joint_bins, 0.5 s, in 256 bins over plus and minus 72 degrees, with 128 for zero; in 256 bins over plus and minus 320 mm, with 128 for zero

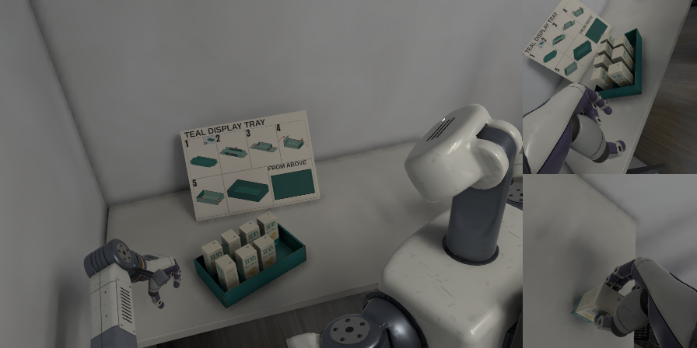R joints 76 114 -96 138 42 -59 76, 332 -477 98, 0 0 -100, 82 -57 0, 36, tips 15 16 125, 24 67 126, 7 67 126, -10 40 66, -21 39 59. L joints 73 66 -66 90 108 -70 -43, 557 332 172, 0 0 -100, -47 88 0, 30, tips 15 -15 125, 15 -78 125, 6 -44 74, -10 -40 66, -22 -39 60. Torso joints 640. Base. Camera -223 536 987, 70 -45 -56, -60 -80 -11

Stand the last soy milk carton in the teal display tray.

135 133 151 131 156 113 111 48 129 137 126 127 125 127 128 125 126 128 128 127 128 128 127 128 128 128 128 128 128 128 81 128 128 128 128 128 128 128 128 128 128 128 128 128 128 128 128 128 128 128
